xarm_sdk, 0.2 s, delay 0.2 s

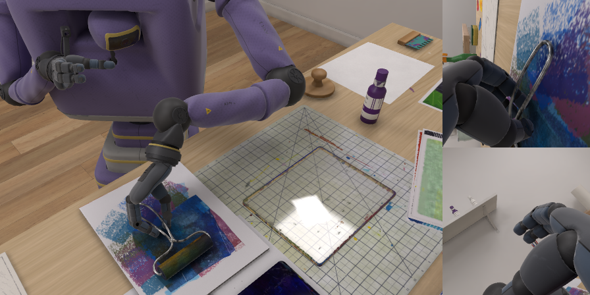R 399 35 228, 24 97 11, 90 -26 35, 83, tips 17 -11 104, 26 92 107, 7 92 107. L 612 170 28, 50 38 -78, -59 81 1, 11, tips 17 -26 105, 26 -52 106, 7 -52 106. Camera 1055 307 621, -74 -3 -67, -4 100 0
right.set_servo_cartesian([399.1, 34.8, 228.0, 72.8, -68.4, -177.7])
right.set_gripper_position(850)
right.move_thumb(16.7, -10.8, 104.2)
right.move_index(26.3, 91.7, 106.6)
right.move_middle(7.2, 91.7, 106.6)
left.set_servo_cartesian([611.8, 170.2, 28.2, 179.0, 38.8, -144.6])
left.set_gripper_position(114)
left.move_thumb(17.2, -25.8, 105.1)
left.move_index(26.3, -52.5, 106.3)
left.move_middle(7.2, -52.5, 106.3)

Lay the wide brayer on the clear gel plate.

right.set_servo_cartesian([399.1, 34.6, 228.0, 72.7, -68.4, -177.7])
left.set_servo_cartesian([611.4, 169.6, 38.0, 179.0, 38.8, -144.6])
left.set_gripper_position(0)
left.move_thumb(18.1, -38.8, 101.3)
left.move_index(26.3, -42.4, 102.8)
left.move_middle(7.2, -45.8, 104.6)
